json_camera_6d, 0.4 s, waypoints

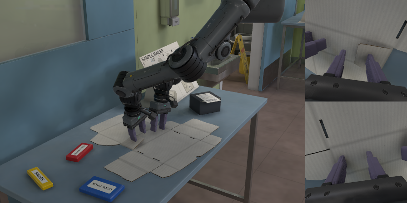R 24 117 1611, -11 97 23, -66 10 -74, 48. L -61 137 1516, 11 77 63, -64 54 -55, 48. Base. Camera 1574, -2 -93 -37
{"right": {"position": [0.024, 0.117, 1.611], "rotation": [0.740, 0.235, -0.630, -0.663, 0.099, -0.742], "gripper": 0.048}, "left": {"position": [-0.061, 0.137, 1.516], "rotation": [0.764, 0.341, -0.547, -0.635, 0.542, -0.550], "gripper": 0.048}, "base": [0.000, 0.000, 0.000]}

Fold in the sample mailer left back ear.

{"right": {"position": [0.024, 0.122, 1.613], "rotation": [0.741, 0.236, -0.629, -0.661, 0.089, -0.745], "gripper": 0.048}, "left": {"position": [-0.059, 0.070, 1.493], "rotation": [0.757, 0.378, -0.533, -0.653, 0.470, -0.594], "gripper": 0.048}, "base": [0.000, 0.000, 0.000]}
